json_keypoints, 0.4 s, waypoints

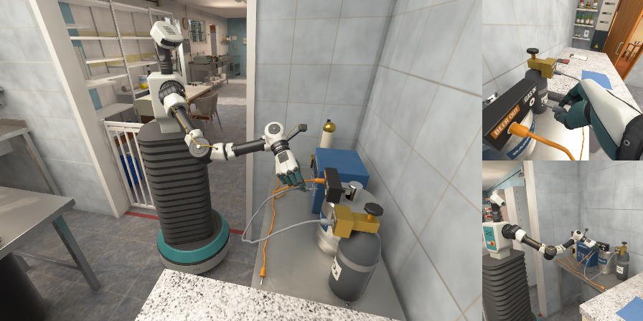R 440 -738 271, 42 -39 -82, -44 -88 19, 3, tips 16 34 125, 16 60 126, 7 45 63, -10 43 56, -22 41 51. Base. Camera 101 -1275 711, 19 85 -49, 97 -23 -1
{"arm": {"points": [390.4, -691.4, 369.4, 445.5, -727.6, 268.6, 435.3, -747.9, 272.9], "thumb": [16.4, 34.1, 124.6], "index": [15.5, 59.6, 125.9], "middle": [6.7, 44.7, 63.0], "ring": [-9.9, 43.4, 55.6], "little": [-21.8, 41.3, 50.9]}, "base": [0.0, 0.0, 0.000]}

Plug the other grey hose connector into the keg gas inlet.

{"arm": {"points": [396.4, -702.0, 368.1, 451.7, -733.4, 265.9, 443.2, -751.2, 268.7], "thumb": [19.4, 68.0, 108.1], "index": [22.6, 25.4, 108.5], "middle": [6.7, 44.7, 62.8], "ring": [-10.0, 43.7, 55.3], "little": [-21.1, 41.0, 50.9]}, "base": [0.0, -0.1, 0.000]}
